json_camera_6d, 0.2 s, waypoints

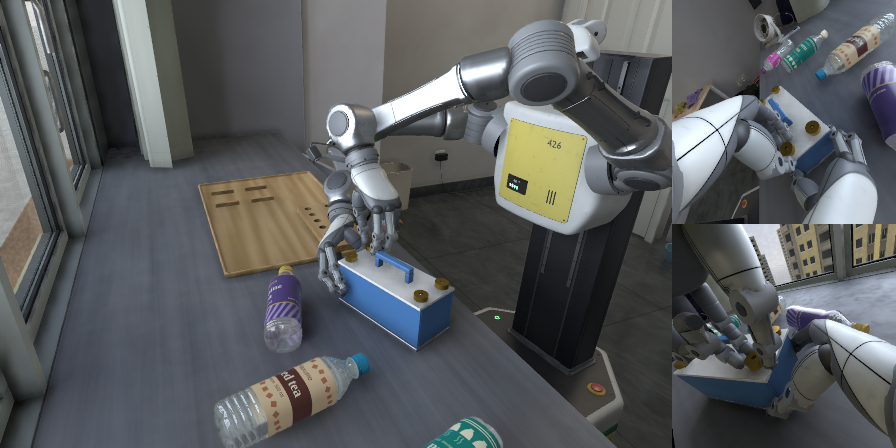R 48 106 890, 53 79 -32, -76 28 -58, 85, tips 10 1 134, 26 104 137, 8 99 136, -11 46 60. L 69 35 874, 0 90 44, -51 -38 77, 25, tips 15 -30 134, 26 -70 135, 7 -71 135, -11 -44 71. Base. Camera 521, 0 -90 -43
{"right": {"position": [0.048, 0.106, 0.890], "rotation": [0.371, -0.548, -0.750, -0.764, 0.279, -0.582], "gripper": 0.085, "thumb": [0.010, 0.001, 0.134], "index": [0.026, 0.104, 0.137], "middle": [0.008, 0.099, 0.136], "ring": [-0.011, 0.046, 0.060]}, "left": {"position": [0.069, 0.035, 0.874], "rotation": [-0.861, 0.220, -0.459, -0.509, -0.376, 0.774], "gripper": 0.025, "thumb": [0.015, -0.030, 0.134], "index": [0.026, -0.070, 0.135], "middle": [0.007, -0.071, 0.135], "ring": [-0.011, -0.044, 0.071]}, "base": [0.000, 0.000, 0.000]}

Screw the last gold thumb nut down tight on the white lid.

{"right": {"position": [0.048, 0.106, 0.890], "rotation": [0.374, -0.547, -0.749, -0.764, 0.277, -0.583], "gripper": 0.070, "thumb": [0.002, 0.033, 0.132], "index": [0.027, 0.100, 0.138], "middle": [0.007, 0.077, 0.133], "ring": [-0.011, 0.046, 0.060]}, "left": {"position": [0.069, 0.035, 0.874], "rotation": [-0.861, 0.219, -0.459, -0.509, -0.376, 0.774], "gripper": 0.018, "thumb": [0.016, -0.033, 0.134], "index": [0.026, -0.066, 0.135], "middle": [0.007, -0.068, 0.135], "ring": [-0.011, -0.044, 0.072]}, "base": [0.000, 0.000, 0.000]}
